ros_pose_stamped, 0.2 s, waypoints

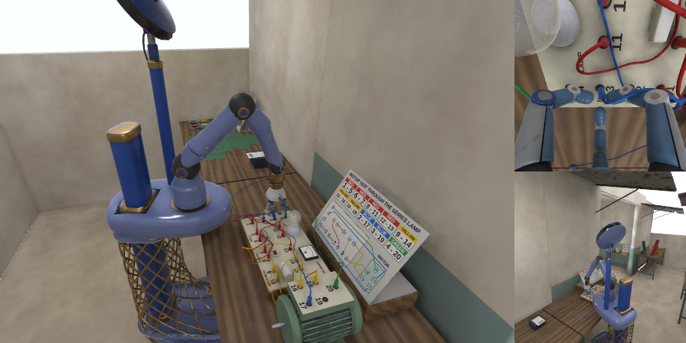R 425 85 83, 0 -1 -100, -98 18 0, 21, tips 0 -19 132, 16 9 132, -15 9 133. Base. Camera 387 -1017 909, -4 88 -48, 100 5 1
pose: {position: {x: 0.4250, y: 0.0849, z: 0.0833}, orientation: {x: 0.639, y: -0.769, z: 0.002, w: 0.003}}
gripper: {position: 0.0206}
thumb: {thumb_x: 0.0000, thumb_y: -0.0189, thumb_z: 0.1323}
index: {index_x: 0.0158, index_y: 0.0088, index_z: 0.1322}
middle: {middle_x: -0.0155, middle_y: 0.0088, middle_z: 0.1325}
base: {forward: 0.0000, left: 0.0000, turn_left: 0.000}

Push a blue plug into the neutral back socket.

pose: {position: {x: 0.4241, y: 0.0832, z: 0.0820}, orientation: {x: 0.639, y: -0.769, z: 0.001, w: 0.003}}
gripper: {position: 0.0115}
thumb: {thumb_x: 0.0000, thumb_y: -0.0139, thumb_z: 0.1323}
index: {index_x: 0.0118, index_y: 0.0068, index_z: 0.1321}
middle: {middle_x: -0.0115, middle_y: 0.0069, middle_z: 0.1325}
base: {forward: -0.0001, left: 0.0001, turn_left: 0.000}
